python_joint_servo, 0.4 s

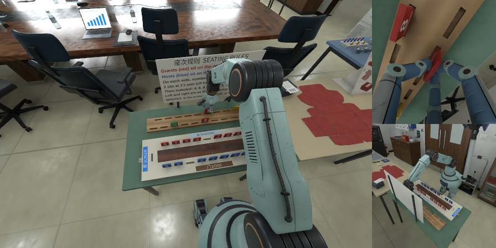R joints -2 51 72 0 49 -3, 596 20 35, -1 0 -100, 100 9 -1, 3, tips 0 -12 146, 5 6 144, -6 6 144. Torso joints 277. Base. Camera 43 205 719, 55 -4 -83, -7 -100 0
arm.servo_j([-0.033, 0.897, 1.262, -0.008, 0.861, -0.050])
arm.gripper.move(0.003)
arm.move_thumb(0.000, -0.012, 0.146)
arm.move_index(0.005, 0.006, 0.144)
arm.move_middle(-0.006, 0.006, 0.144)
torso.move(0.277)
base.move(0.000, 0.000, 0.000)

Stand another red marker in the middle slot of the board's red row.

arm.servo_j([-0.046, 0.732, 1.445, -0.010, 0.844, -0.036])
arm.gripper.move(0.008)
arm.move_thumb(0.000, 0.009, 0.134)
arm.move_index(-0.011, -0.010, 0.130)
arm.move_middle(0.010, -0.008, 0.130)
